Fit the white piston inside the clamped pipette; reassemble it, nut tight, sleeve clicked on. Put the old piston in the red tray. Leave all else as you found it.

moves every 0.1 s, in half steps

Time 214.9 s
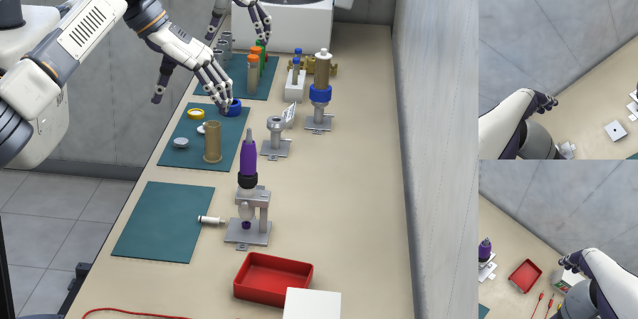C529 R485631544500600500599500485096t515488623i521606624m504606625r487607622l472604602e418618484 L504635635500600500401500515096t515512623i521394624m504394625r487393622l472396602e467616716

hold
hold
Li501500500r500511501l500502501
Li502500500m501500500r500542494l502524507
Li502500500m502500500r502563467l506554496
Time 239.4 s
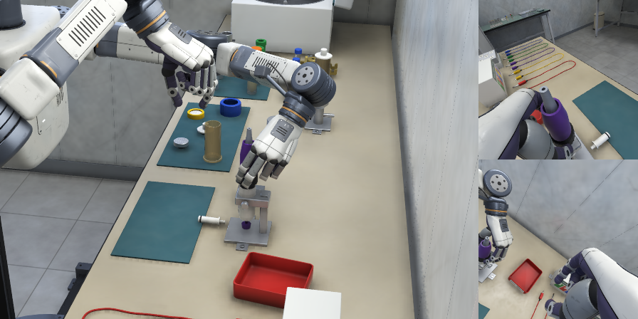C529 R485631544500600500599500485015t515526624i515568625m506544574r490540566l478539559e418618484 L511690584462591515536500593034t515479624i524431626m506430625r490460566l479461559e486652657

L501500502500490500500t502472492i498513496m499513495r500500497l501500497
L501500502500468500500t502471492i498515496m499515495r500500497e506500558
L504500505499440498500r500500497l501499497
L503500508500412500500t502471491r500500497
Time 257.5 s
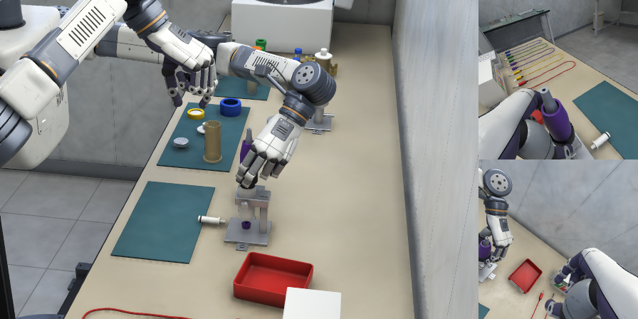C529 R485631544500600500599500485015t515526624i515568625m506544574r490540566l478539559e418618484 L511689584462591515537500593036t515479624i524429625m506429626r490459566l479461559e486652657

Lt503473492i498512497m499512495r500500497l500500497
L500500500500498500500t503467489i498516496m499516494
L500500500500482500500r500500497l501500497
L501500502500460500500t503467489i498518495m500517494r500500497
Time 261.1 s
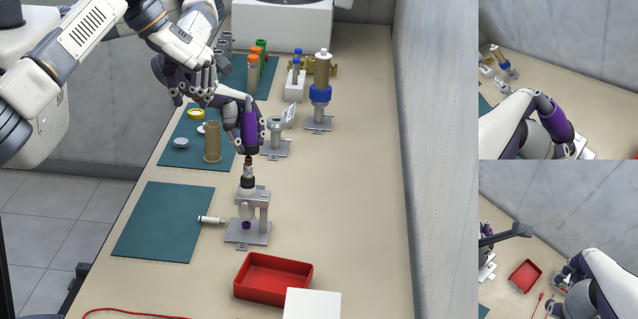C529 R485632544500600500599500485015t515526624i515568625m506544574r490540566l478539559e418618484 L510671585531591473434500425031t515477624i524431625m506430625r490458556l478459551e484623660

R516522525500490500500 L509454548500526500500e493462580
R528536544500484500500 L517474582500542500500e496488631
R540550560500480500500 L522490606500552500500e487508670
R547562572500474500500 L522498619500560500500e472534689
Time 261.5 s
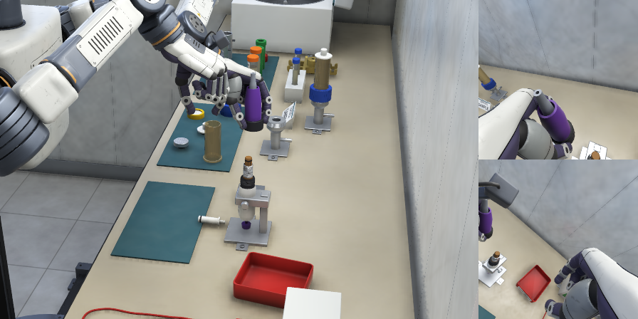C529 R491640553500600500600500497015t515526624i515568625m506544574r490540566l478539559e423619487 L513666602521591465415500448031t515477624i524431625m506430625r490458556l478459551e482619683

R550572580500470500500 L523498620500562500500
R554574582500470500500 L523500620500562500500
R554572582500470500500 L523500618500562500500
R554574582502470499500 L522502619500562500500
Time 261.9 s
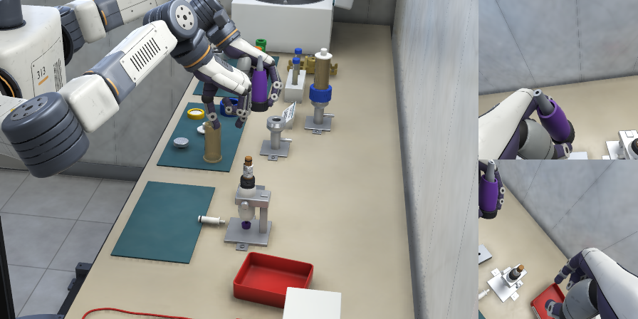C529 R500653568499600500599501515015t515526624i515568625m506544574r490540566l478539559e436624493 L516666622506591460401500484031t515477624i524431625m506430625r490458556l478459551e470629719

R552574579502470499500 L522500619500562500500e407540612
R547568570502474499500 L522500616500560500500e415530586
R539558558500478497500 L523498608499558498500
R525548536502486499500 L520500593499550498500
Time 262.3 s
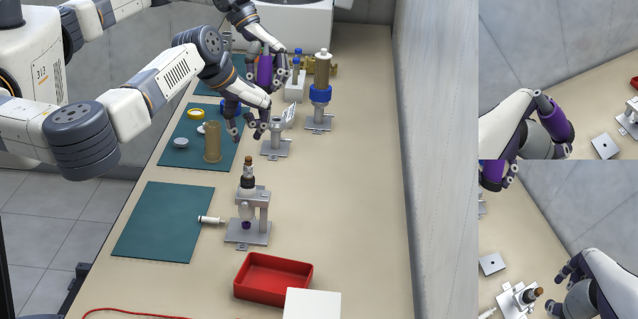C529 R510668583500600500594500535015t515526624i515568625m506544574r490540566l478539559e447630501 L520666648488591460404500529031t515477624i524431625m506430625r490458556l478459551e453637737

R512536516 L515498574500542497500
R504522502500498500500 L510500553502532499500
L504500535502522499500
L502500519
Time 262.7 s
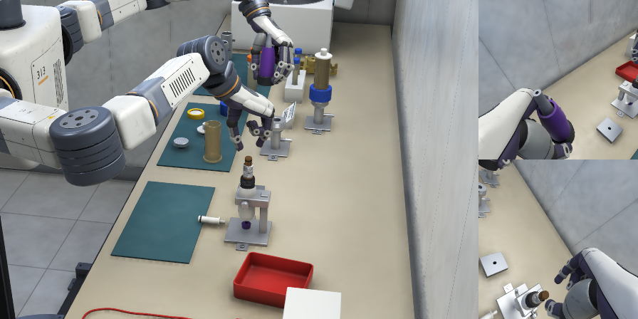C529 R511672584500600500593500537015t515526624i515568625m506544574r490540566l478539559e448632503 L522666658481591464412501547031t515477624i524431625m506430625r490458556l478459551e449640741

L500500507500504500500
hold
hold
hold
